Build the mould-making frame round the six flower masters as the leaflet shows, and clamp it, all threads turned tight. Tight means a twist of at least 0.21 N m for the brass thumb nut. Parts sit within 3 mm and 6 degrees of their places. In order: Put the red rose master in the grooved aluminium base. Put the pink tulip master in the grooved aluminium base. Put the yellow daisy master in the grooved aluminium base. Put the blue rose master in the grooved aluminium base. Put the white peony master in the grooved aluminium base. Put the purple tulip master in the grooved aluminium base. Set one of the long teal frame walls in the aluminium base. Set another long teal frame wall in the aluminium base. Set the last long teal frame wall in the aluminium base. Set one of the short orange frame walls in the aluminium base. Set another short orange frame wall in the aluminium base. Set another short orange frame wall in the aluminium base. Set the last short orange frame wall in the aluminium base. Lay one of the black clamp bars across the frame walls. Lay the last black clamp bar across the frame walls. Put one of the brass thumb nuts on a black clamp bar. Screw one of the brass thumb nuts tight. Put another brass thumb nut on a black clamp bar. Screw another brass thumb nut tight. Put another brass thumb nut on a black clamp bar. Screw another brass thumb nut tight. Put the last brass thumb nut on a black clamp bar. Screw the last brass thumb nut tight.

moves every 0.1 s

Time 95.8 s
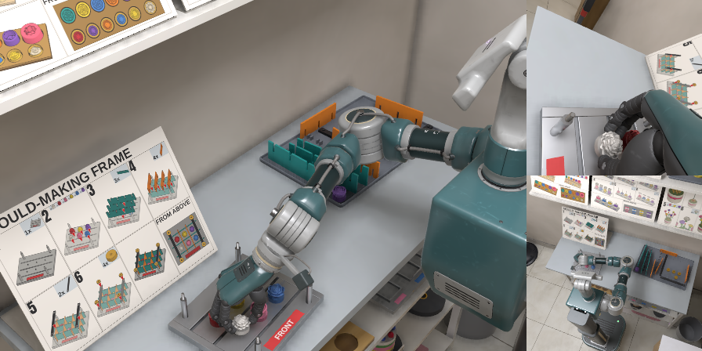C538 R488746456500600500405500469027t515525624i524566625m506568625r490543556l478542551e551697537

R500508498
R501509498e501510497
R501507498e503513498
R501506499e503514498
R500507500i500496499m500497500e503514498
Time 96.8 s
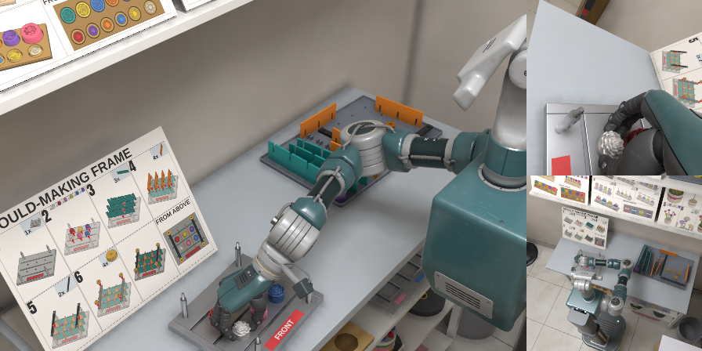C538 R488751456500600500405500469025t515526624i524565625m506567625r490543556l478542551e553704536

Rt500502500i500499500m500499500
Rt500499500i500501500m500501500
Rt500499500i500502500m500502500
Rt500499500i500502500m500503500
Rt500498500i500503500m500503500
Rt500495500i500506500m500505500r500499501l500499501
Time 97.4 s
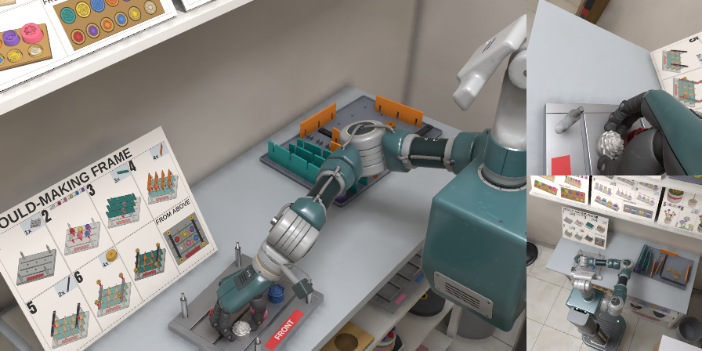C538 R488751456500600500405500469031t514523624i524568625m506570625r490543556l478542551e553704536

Rr500497503
Rt501498500r500498506l501498505
Rl501499504
Rr500500503
Rr500500502l500499504
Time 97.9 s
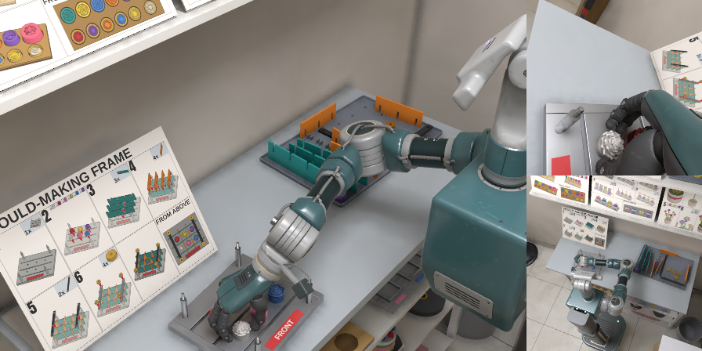C538 R488751456500600500405500469039t515520624i524573625m506574625r490540562l478540555e553704536

Rr500500502
Rr500500502
Rr500500502l501500501
R500499499r500500502l501500501
R500491499
R501480499t500499500i499502500m500501500r500500501
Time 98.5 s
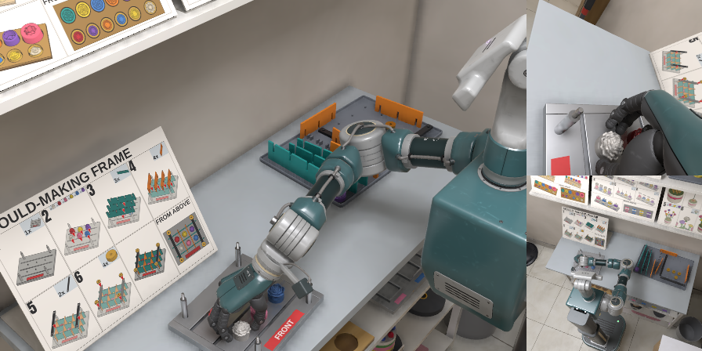C538 R488750456500600500405500469039t515520624i524573625m506574625r490540565l479539560e552704536

R501472500
R503471503
R508473515t500499500
R515478526501499500500
R517485531500491500500e523488531
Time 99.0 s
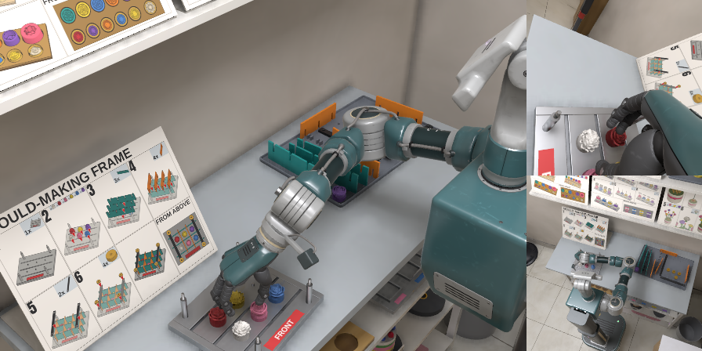C538 R491736462500600500405500469041t515519624i523575625m506575625r490540566l479539560e555697541

R517492531500482500500
R519496537500476499500
R524497543500473499500
R526498550500473500500
R528498553500473500500
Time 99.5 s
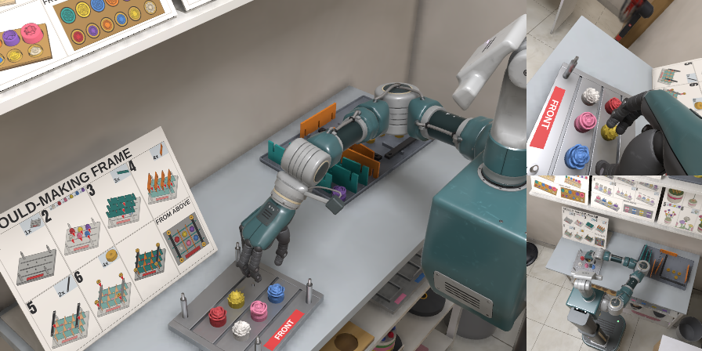C538 R502734482499600501425500434042t515518624i523575625m506575625r490540566l479539560e574694559

R529499554500474499500
R529499553500475499500
R528500553500475499500
R528499554500475499500
R528499554500474499500
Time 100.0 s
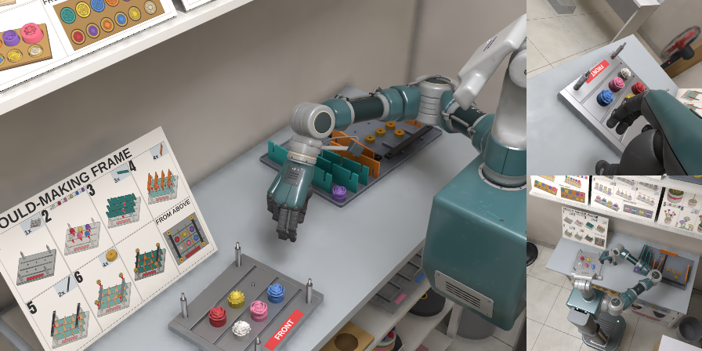C538 R517733510499600500461500408042t515518624i523575625m506575625r490540566l479539560e595696569

R529499554500474499500
R529500554500475498500e519496505
R529499554501475498500e514494504
R528499553501473499500e510494503
R527500551501472499500e506494502
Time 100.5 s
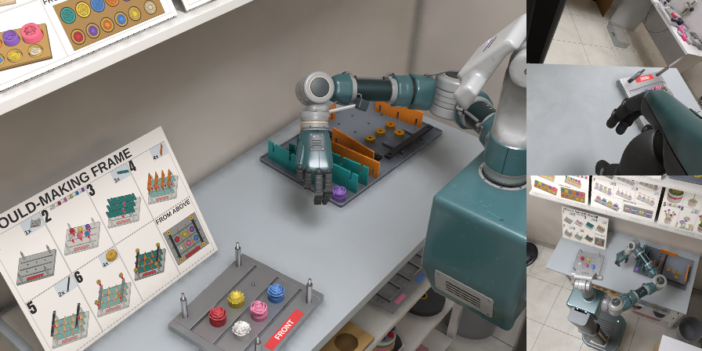C538 R531732539498600499505500400042t515518624i523575625m506575625r490540566l479539560e606694572

R522500542501471499500
R518502533501473498500e493492500
R517507531501482498500e500488502
R517511532e509488503
R514515525e510493502
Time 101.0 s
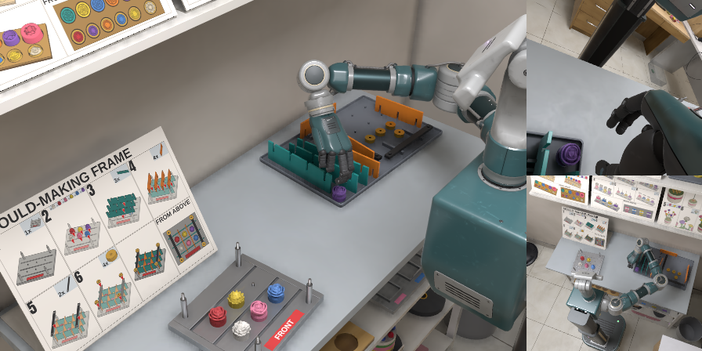C538 R541735558499600499540500408042t515518624i523575625m506575625r490540566l479539560e608689573

R508517513e503497501
R503512504e501501500
hold
hold
hold
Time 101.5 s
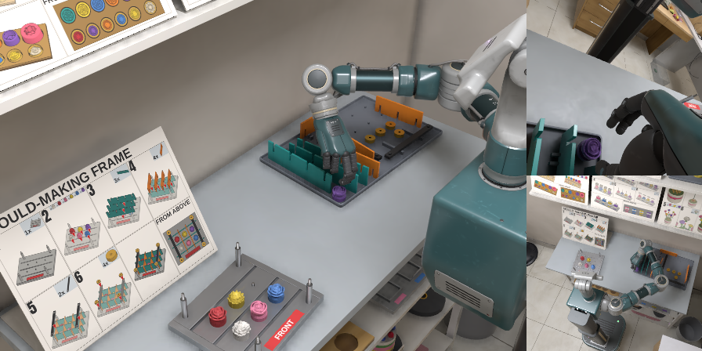C538 R544739562500600500540500408042t515518624i523575625m506575625r490540566l479539560e609689573

hold
hold
R500500498
hold
hold
R499499498
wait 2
R500501498500504499500
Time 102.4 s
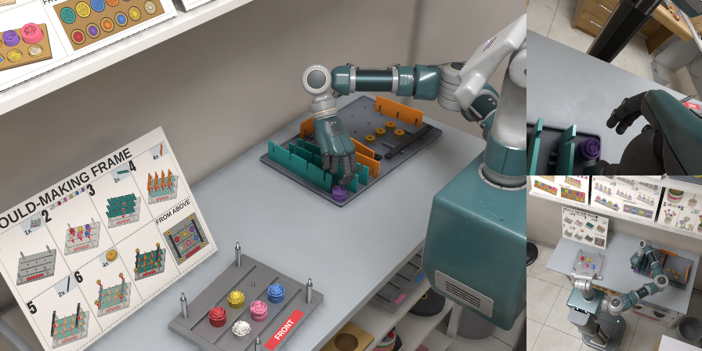C538 R543739562500600500540500408042t515518624i523575625m506575625r490540566l479539560e609689573

R500504498501510497500
R500507497501517494500
R500508497501522492500
R500509497502524492500
R500509497502524492500
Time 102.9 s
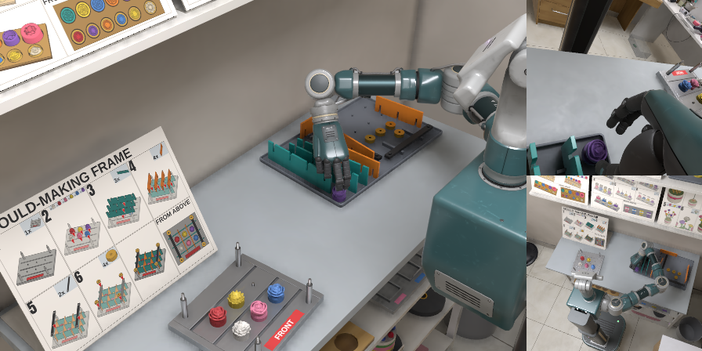C538 R543744561512599500507499400042t515518624i523575625m506575625r490540566l479539560e611691573

R500509497501520494500e504501501
R500510498501514496500
R500512499501507498500
R500515498
R500516498
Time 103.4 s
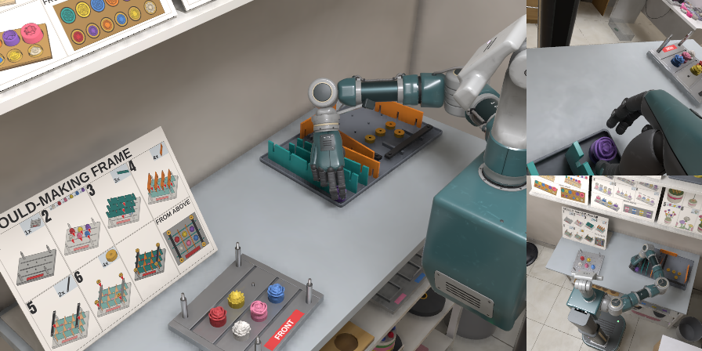C538 R543750561517598498489500401042t515518624i523575625m506575625r490540566l479539560e612693573

R500514498t500503500i500497500m500498500
R500508499t500505500i500495500m500495500
R500502499i500495500
Rt500504500i500495500m500501500
R501500499t500504500i500495500m500501500
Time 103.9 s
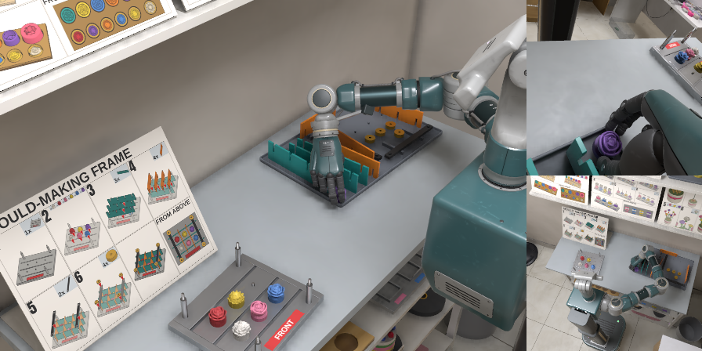C538 R543753560517599498489500401032t515524624i523569625m506573625r490540566l479539560e612694572

Rt500504500i500495500
Rt500504500i500495500
Rt500501500i500499500m500499500
Rt500504499i500498499m500496499r500500499l500501499
Rt501509498i499496499m500495499r500500497l500500497
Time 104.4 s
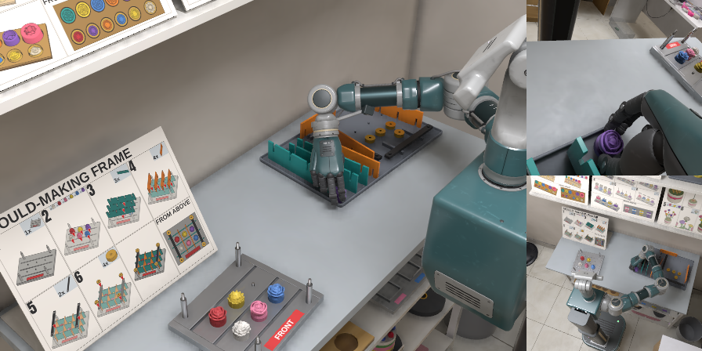C538 R544753560517599498489500401028t515527624i524566626m506574626r490540565l479539559e612694572

Ri499495499l501500497
Rt501508498i499493498m500494498r500500497l501501497
R500499499m500494498r500500497l501501497
R500495499
R500490499t502509498i499493498r500500497l500500498
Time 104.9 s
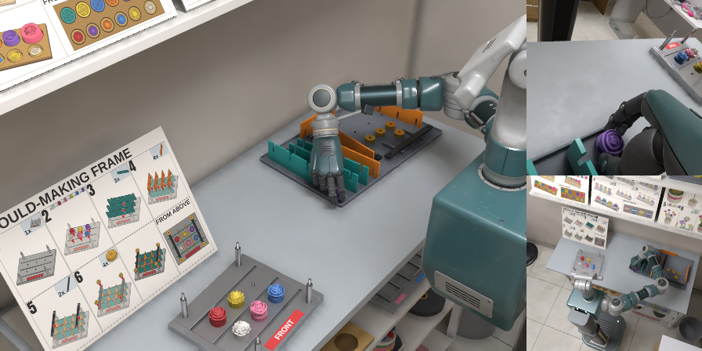C538 R543752560517599498489500401024t515529624i524565625m506569624r490540560l479540554e612694572

R501486499l500500498
R500485499t502505499i499494498m500500501r500501497l500500498
R500490499t501502500i500495499m500502501l500501499
R500496498r500502500
Rl500501501
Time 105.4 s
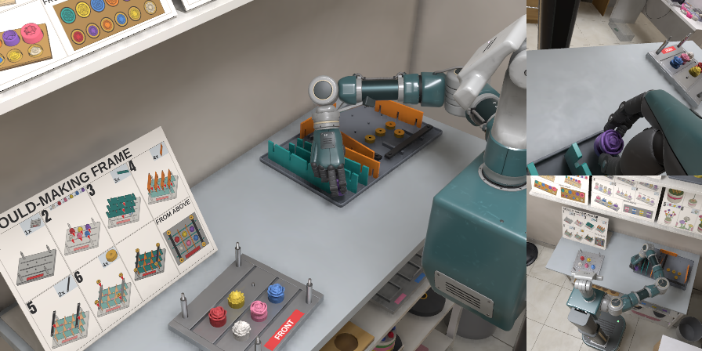C538 R544748561517599498490500401025t515527624i524565625m506569625r490541558l479541552e613692573

Ri499496499l500500501
R500498499
R500491499
R499482498
R499475497e500489501
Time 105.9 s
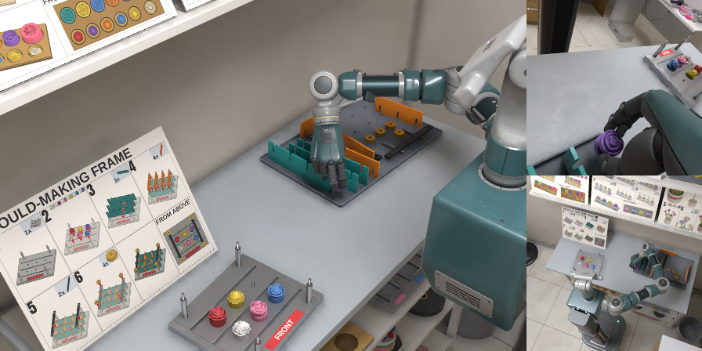C538 R543743560517599498489500401025t515527624i524565625m506569625r490542558l478541553e613691573

R498473495e499488501
R491477485t502504499r500500501e493491500
R483482474500502500500e488496499
R480488470501510501500e492496500
R481494471502520502500
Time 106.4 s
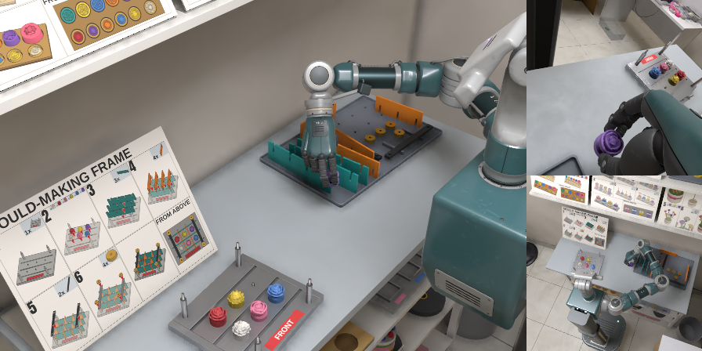C538 R537734551516599498481501402025t515527624i524565625m506569625r490542559l478541553e610687573

R480498467503527503500
R475500461503530503500t501506499i499495499m500499500r499500499
R470503454502530503500t501507499l500500499
R466504449502529503500t502508498i499494498m500498499r500501498l500501499e488497499
R466504448503529504500t502508498i499493498r500501498l500501498e481492498
